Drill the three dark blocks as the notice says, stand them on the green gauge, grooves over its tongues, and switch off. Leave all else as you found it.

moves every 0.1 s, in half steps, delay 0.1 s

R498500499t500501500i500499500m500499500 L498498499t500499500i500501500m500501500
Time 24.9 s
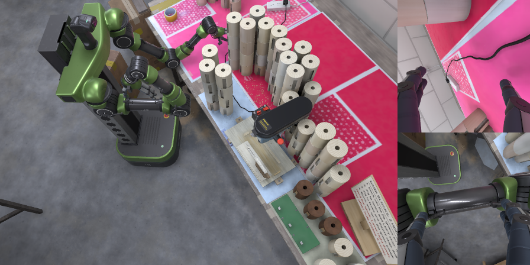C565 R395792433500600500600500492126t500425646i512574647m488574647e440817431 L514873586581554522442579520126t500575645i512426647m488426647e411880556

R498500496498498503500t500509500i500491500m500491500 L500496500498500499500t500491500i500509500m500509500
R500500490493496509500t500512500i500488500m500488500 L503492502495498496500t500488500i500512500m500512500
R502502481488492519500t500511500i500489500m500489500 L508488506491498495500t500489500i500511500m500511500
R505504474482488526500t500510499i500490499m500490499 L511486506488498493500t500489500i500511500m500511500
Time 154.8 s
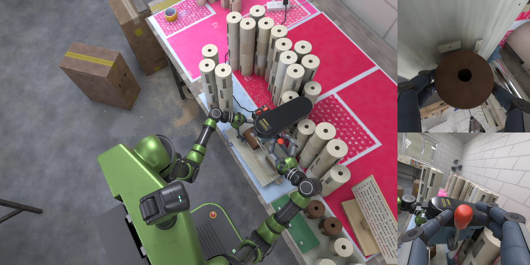C565 R556799369491500600589455508040t500471645i512529646m488528646e521834264 L530878411560565453579458545075t500546645i512454646m488454646e446841351

hold
R498498496
R500498480 L489496514502500501500
R502498458 L476494537503498502500
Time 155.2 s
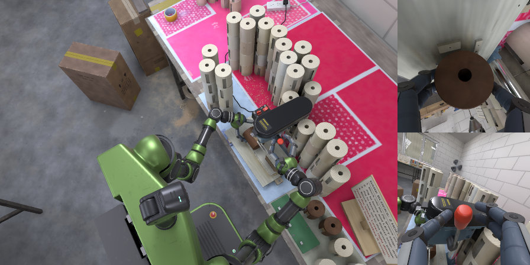C565 R556799369491500600589455508040t500471645i512528646m488528646e521834264 L530878411560565453579458545075t500546645i512454646m488454646e446841351

R509498433500506503500 L463494547503492502500
R516498421501512506500 L459494542503484502500
R527496417500522510500 L462494529503480502500
R536494419499530514500 L469494516503480502500
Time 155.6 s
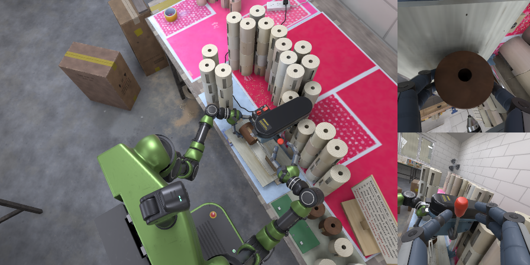C565 R557799360494500600590456505040t500471645i512528646m488528646e519836258 L525877418561566457578459547075t500546645i512454646m488454646e445840353

R543492422496536518500 L472484503504486501500
R545492426497540520500 L469468491504494498500
R547492427497542520500 L453458479511506496500
R547492427497542520500 L438460469519516495500
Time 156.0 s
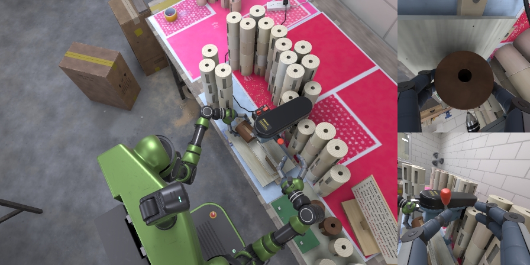C565 R566798345517503598593466485040t500471645i512528646m488528646e514839250 L519874419565567464573458553075t500546645i512454646m488454646e443842349

R547492427497542520500 L431464458528524494500
R547492427497542520500 L436470449533528493500
R548492429497544520500 L458472437535530492500
R548492429497544520500 L485476422535530492500
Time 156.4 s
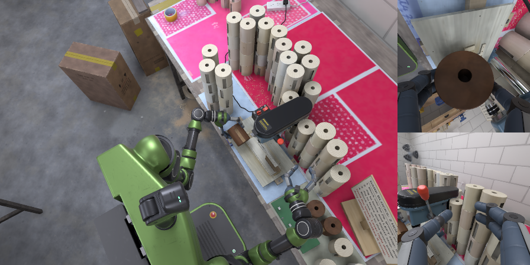C565 R575797333540509591590477462040t500471645i512528646m488528646e508841245 L507869412562571468578448535075t500546645i512454646m488454646e439843342

R548492429497544520500 L514478404535530492500
R548492429497542520500 L537480392535530492500
R548490429497542520500 L550480384535530492500
R547492430497542520500 L557480382535530492500
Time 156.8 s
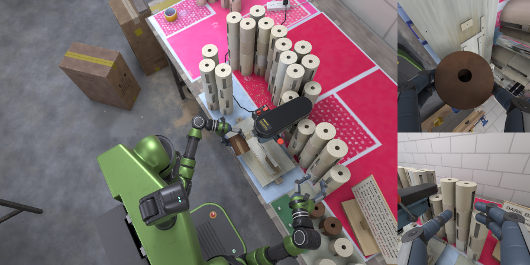C565 R584796320561517578579487441040t500471645i512528646m488528646e506842242 L510865396560575472579439508075t500546645i512454646m488454646e436843330

R549490432497544520500 L560482382533530490500
R549490432497544520500 L560482382533530490500
R549490432497544520500 L560482382533530490500
R549490432497542520500 L560482382533528490500
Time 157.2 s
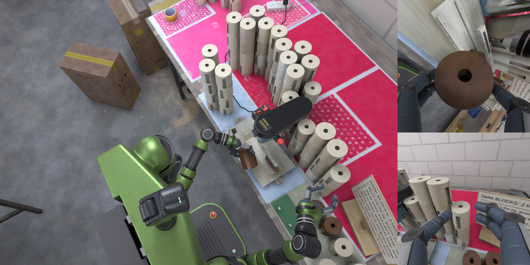C565 R593795308576528559563494422040t500471645i512528646m488528646e507842241 L521863376559578478575437481075t500546645i512454646m488454646e430842320

R548492433497540520500 L560484382533528490500
R544492438496538518500 L560486382534528489500
R538492448496534515500 L562486383536530490500
R529494459499526512500 L563488384535530492500
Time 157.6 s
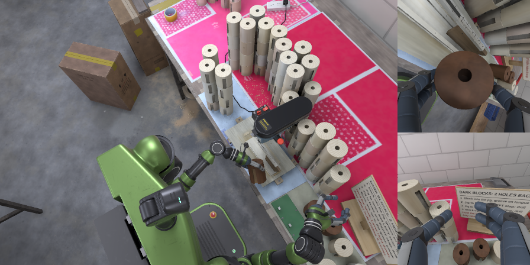C565 R602794296584538540543499410040t500471645i512528646m488528646e512841242 L532861355560579484567440456075t500546645i512454646m488454646e421841318

R518494474499518507500 L566490387533530490500
L569494386533530490500
L569496386533530490500
L572498386535530492500
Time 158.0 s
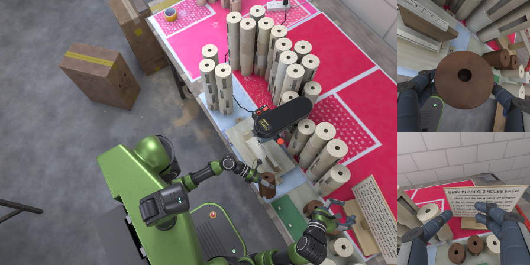C565 R605793292585542531534500406040t500471645i512528646m488528646e516840243 L543860336561579490554450433075t500546645i512454646m488454646e419841325

L573500387534528489500
L575502389533528490500
L575502389533528490500
L577504390535530492500
